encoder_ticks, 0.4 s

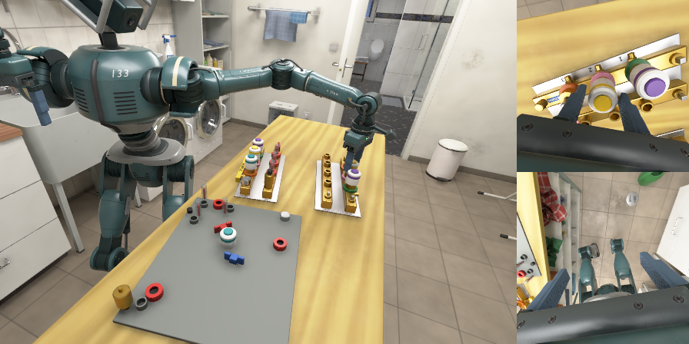R joints 122 27 -88 107 -58 97 -98, 347 -63 1152, 0 0 -100, 0 -100 0, 110. L joints 72 117 -87 61 -76 82 -9, 81 773 954, 0 0 -100, 74 -67 0, 51. Torso joints 384. Base. Camera 870 473 1383, -85 -1 -52, -5 100 6
3436,2360,1051,3265,1393,3157,937,110,2865,3379,1054,2744,1180,2983,1950,51,384,0,0,2048

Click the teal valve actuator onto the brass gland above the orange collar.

3436,2360,1051,3265,1393,3157,937,110,2821,3386,1150,2735,1170,3045,1950,51,384,0,0,2048
